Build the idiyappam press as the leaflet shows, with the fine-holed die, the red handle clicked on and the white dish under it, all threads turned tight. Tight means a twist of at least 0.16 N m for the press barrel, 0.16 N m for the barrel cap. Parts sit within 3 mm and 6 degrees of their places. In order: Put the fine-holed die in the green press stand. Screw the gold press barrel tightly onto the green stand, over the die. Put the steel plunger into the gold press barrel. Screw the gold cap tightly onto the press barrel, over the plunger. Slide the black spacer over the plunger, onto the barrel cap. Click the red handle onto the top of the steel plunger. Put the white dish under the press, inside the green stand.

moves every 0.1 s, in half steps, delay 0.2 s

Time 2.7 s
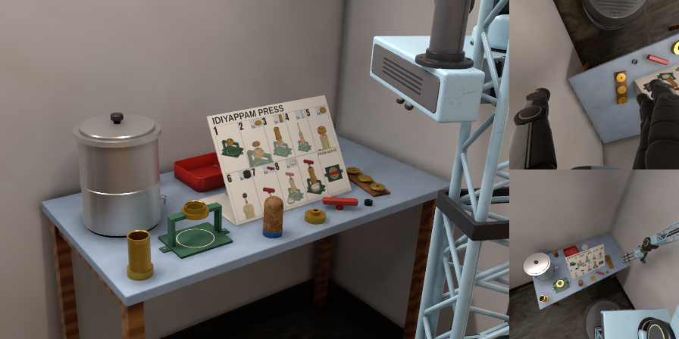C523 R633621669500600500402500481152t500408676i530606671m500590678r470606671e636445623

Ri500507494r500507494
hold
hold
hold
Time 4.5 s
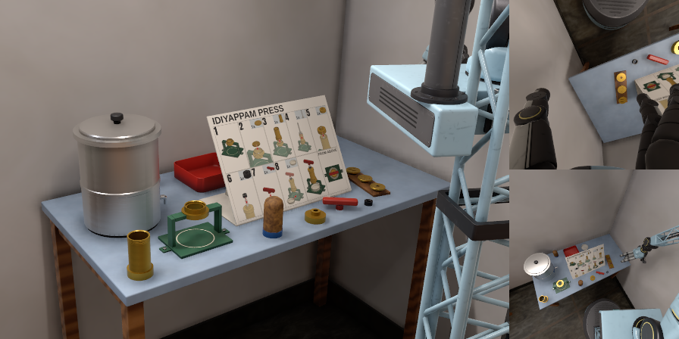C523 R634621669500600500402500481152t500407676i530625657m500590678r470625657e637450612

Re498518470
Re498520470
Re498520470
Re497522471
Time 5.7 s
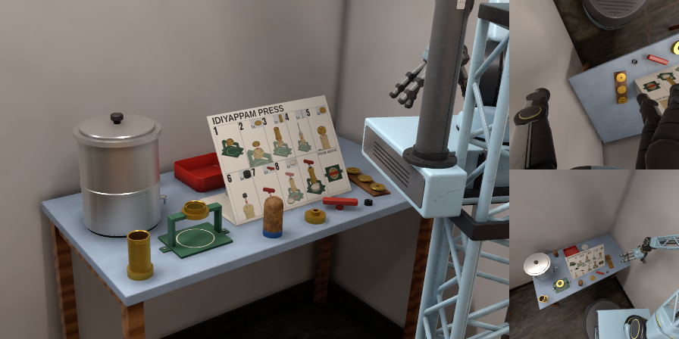C523 R634621669500600500402500481152t500407676i530625657m500590678r470625657e635463593

R500502500e497514488
Re499512492
hold
hold
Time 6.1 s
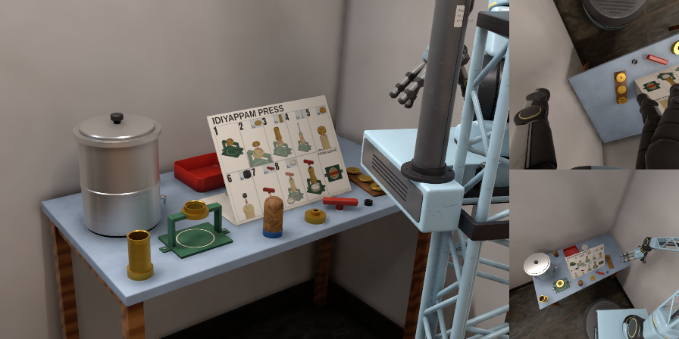C523 R634621669500600500402500481152t500407676i530625657m500590678r470625657e635467589

R500502500
hold
hold
hold
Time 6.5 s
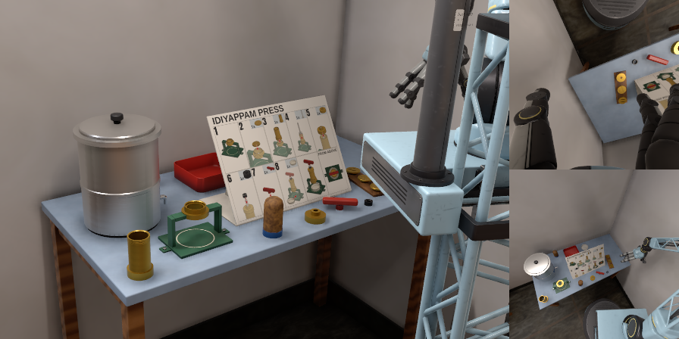C523 R634621669500600500402500481152t500407676i530625657m500590678r470625657e635468588

R485520506500490500500t500503500m500497500
R469540513500478500500t500507500m500493500
R455560521500470500500t500510500m500491500
R447568524500464500500t500510499m500490499
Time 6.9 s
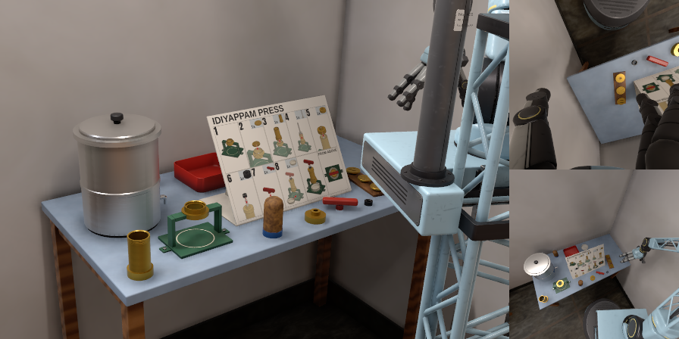C523 R633622669500600500402500478152t500408676i530625657m500589678r470625657e635469590

R442578527500458500500t500509499m500490499
R436582529500456500500t500508500m500490500
R436586529500456500500t500507500m500490500
R434584530503454501500t500507500m500490500
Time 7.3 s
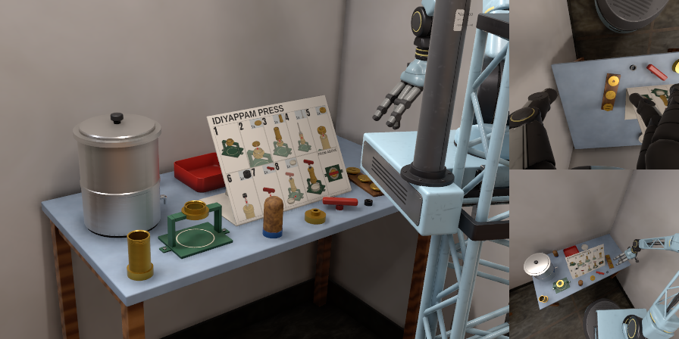C523 R621636674500600500412500453132t500421676i530625657m500576678r470625657e634477603

R436586529503454501500t500507500m500489500
R436584529503456501500t500507500m500489500
R438582528500456500500t500508499m500489500
R442576527500458500500t500508500m500489500
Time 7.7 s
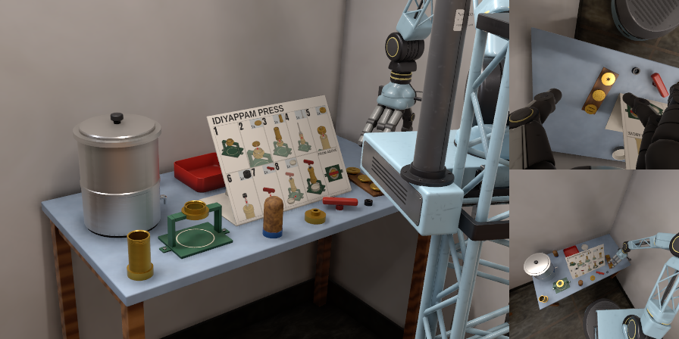C523 R607655680500600500432500426111t500429676i530625657m500563678r470625657e631490619

R449568523503464501500t500509500m500495500
R458556518503472501500t500509500m500495500
R469542513502478499500t500509500
R477530512502484499500t500509500m500497500
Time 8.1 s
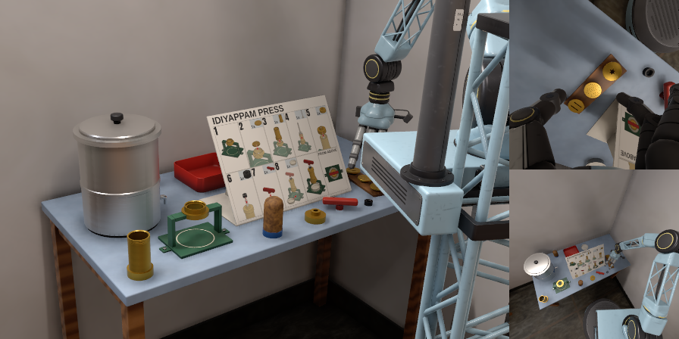C523 R595672686500600499458499409090t500437676i530625657m500551678r470625657e626505632

R487516505501492502500t500500499i500499501m500495500r500499501
Rt500510499i500495505m500479497r500495505
Rt500502500i500500501m500500501r500500501
Rt500503500i500501499m500503500r500501499
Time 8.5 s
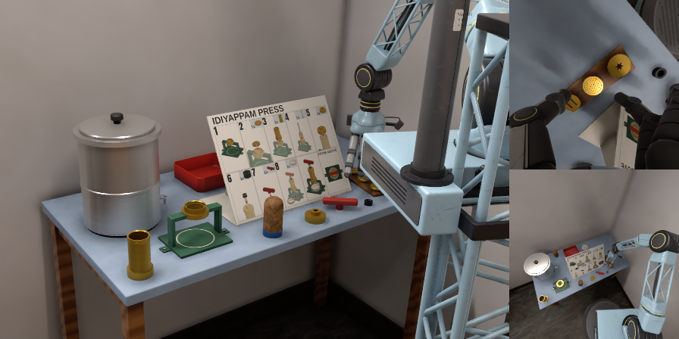C523 R589679688500600500469500405078t500446676i530625657m500548678r470625657e623511636

Rt500501500m500510501
Ri500502498m500505500r500502498
R502500499t500502500i500502498m500497500r500502498
R503504501t500505500m500495500
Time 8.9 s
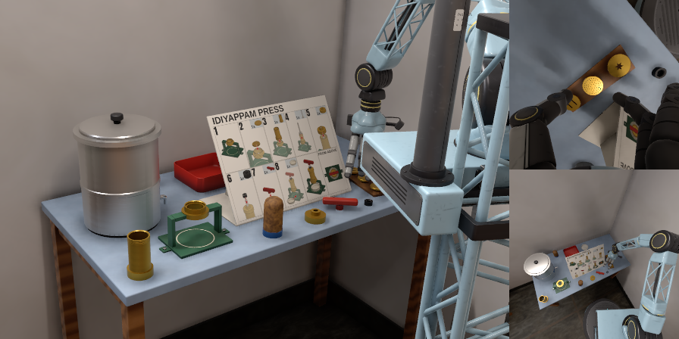C523 R589679688500600500469500405073t500449676i530622659m500545678r470622659e623511636

R504508500t500508500
R504512500501498497500t500505500i500503497m500495500r500503497
R504512500t500505500m500495500
R504510498500500500500t500501500m500499500
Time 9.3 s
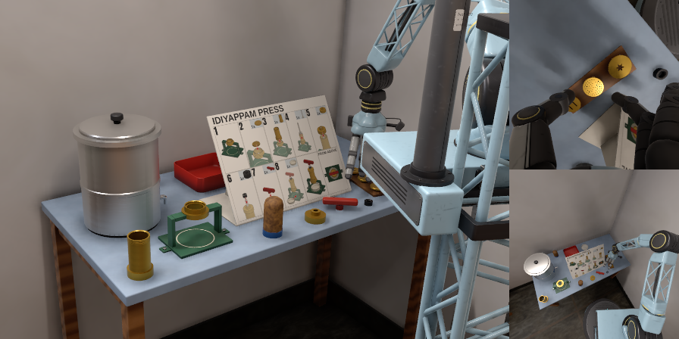C523 R590680688500600500469500405064t500455676i530621660m500542678r470621660e623512637

R506510500t500508499i500502498m500490498r500502498e496506502
R504510500t500501500i500504497m500499500r500504497e494508500
R500510500t500502500m500497500e494508502
R502510499m500503501e498508505
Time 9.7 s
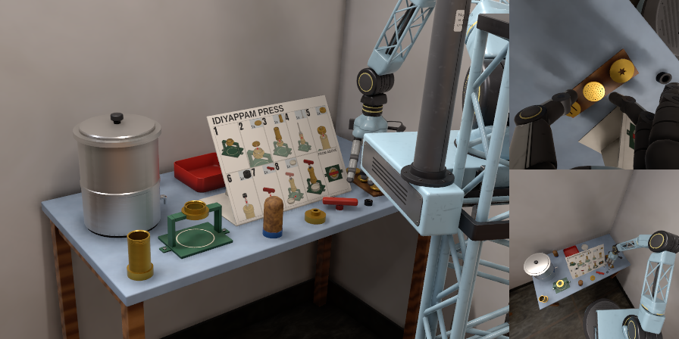C523 R591682688500600500470500405056t500458676i530621661m500537678r470621661e622513638

R502512499
R500512500
R500510500
R500510500
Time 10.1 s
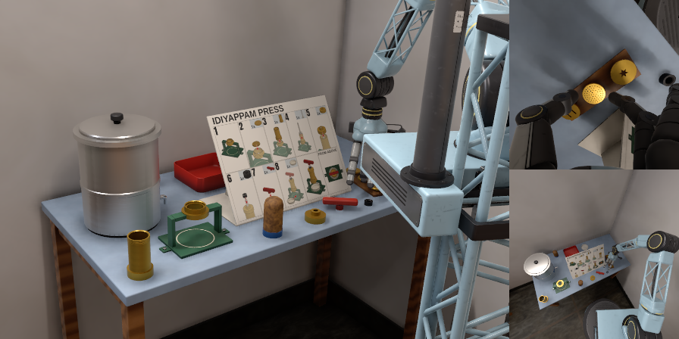C523 R591684688500600500470500405053t500460675i530624657m500536678r470624657e621515638

R500512500
R500510500
R500506500
R500506500
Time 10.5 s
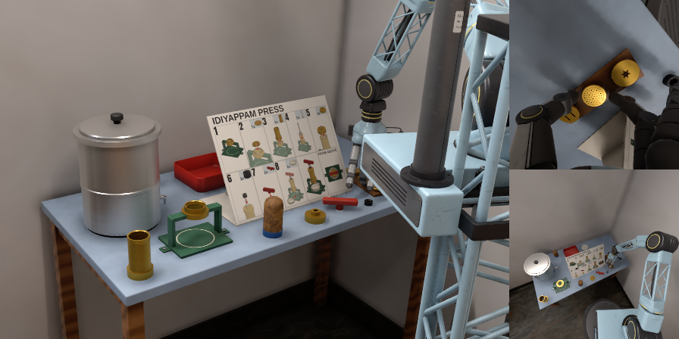C523 R591687688500600500470500405054t500460675i530625657m500537678r470625657e621516639

R500500500m500501500
hold
hold
hold
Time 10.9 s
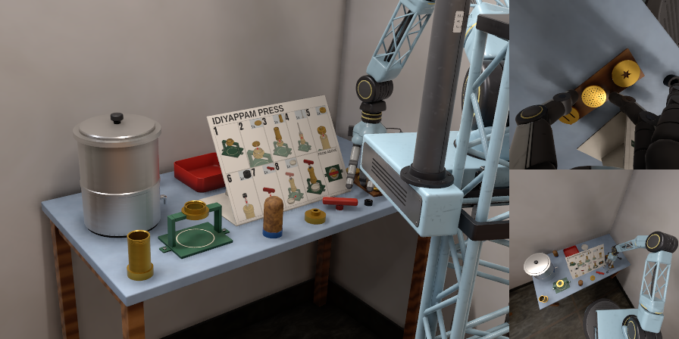C523 R591687688500600500470500405054t500460675i530625657m500537678r470625657e621517640

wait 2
R500498500500498500500t500503500m500497500
Rt500504500m500495500
Rt500504500
Rt500504500m500495500
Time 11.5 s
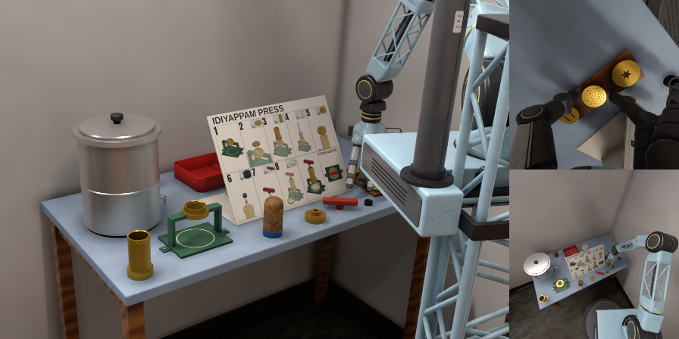C523 R591687688500600500470500404052t500461675i530625657m500536678r470625657e621517640

Rt500504500m500495500
Rt500504500m500495500
Rt500500501m500499500
Rt500504499i500497502m500493498r500497502
Rt500509498i500493506m500486496r500493506
Rt500512497i500493506m500483495r500493506
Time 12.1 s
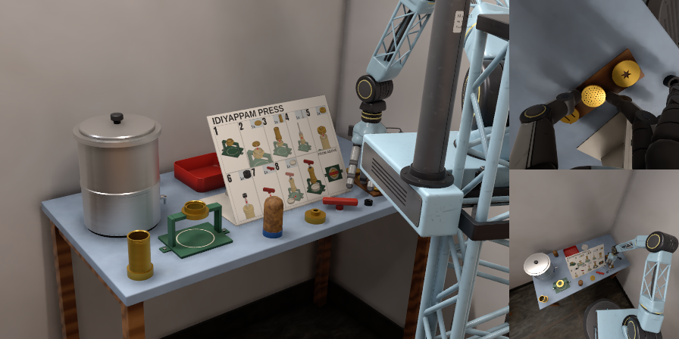C523 R591687688500600500470500404043t500465676i530625657m500531678r470625657e621517640

Ri500492506r500492506
Rt500512497i500492506m500483495r500492506
Ri500492506r500492506
Ri500492505r500492505
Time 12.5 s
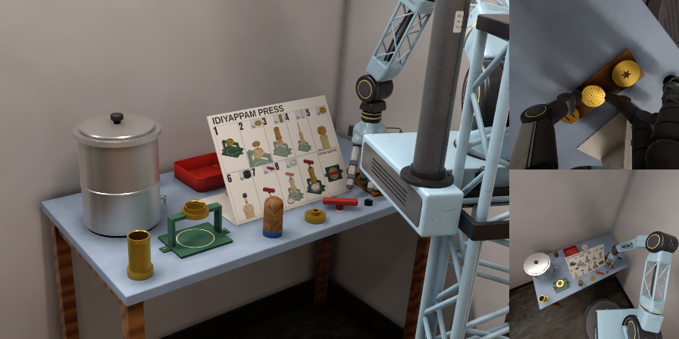C523 R591687688500600500470500404039t500466676i530617664m500529678r470617663e621517640

R500498500i500492505r500492505
R499482498i500492505r500492505
R497462493i500492505r500492505
R486444478500498500500t500510498i500494503m500486496r500494503
